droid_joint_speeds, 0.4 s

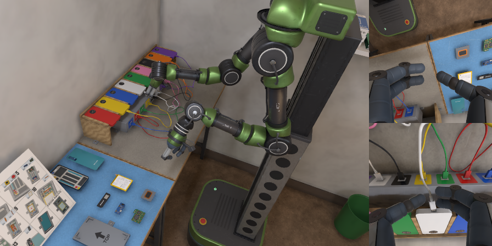R joints -27 23 73 -44 -95 -65, 627 -51 124, 32 1 -95, -7 100 -1, 16, tips 0 -17 129, 12 16 131, -12 16 131. L joints 12 -26 133 -33 -81 -123, 327 332 162, 8 1 -100, 34 94 3, 18, tips 0 18 129, 12 -17 131, -12 -17 131. Torso joints 788. Base. Camera 76 1048 1063, 22 -70 -68, -92 -37 9

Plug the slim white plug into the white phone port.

[0.00, 0.00, 0.00, -0.01, 0.00, 0.02, 0.87, 0.000, 0.000, 0.000, 0.000, 0.000, 0.000, 0.000, 0.000, 0.000, 0.00, 0.00, 0.00, 0.00, 0.00, 0.00, 0.85, 0.000, 0.000, 0.000, 0.000, 0.000, 0.000, 0.000, 0.000, 0.000, 0.000, 0.000, 0.000, 0.000]
